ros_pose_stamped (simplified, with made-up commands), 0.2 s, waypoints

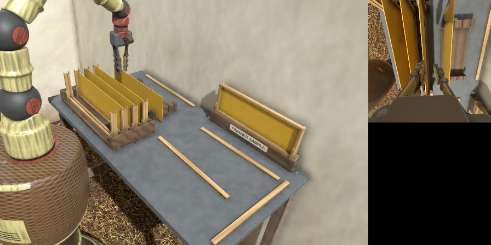R 581 -139 240, -1 1 -100, 80 -60 -1, 23. Base. Camera -699 -638 895, 81 11 -58, 19 -98 8
pose: {position: {x: 0.5811, y: -0.1387, z: 0.2399}, orientation: {x: -0.894, y: -0.448, z: 0.003, w: 0.005}}
gripper: {position: 0.0230}
base: {forward: 0.0000, left: 0.0000, turn_left: 0.000}

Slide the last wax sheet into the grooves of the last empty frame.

pose: {position: {x: 0.6247, y: -0.1730, z: 0.2397}, orientation: {x: -0.894, y: -0.448, z: 0.001, w: 0.000}}
base: {forward: 0.0000, left: 0.0001, turn_left: 0.000}
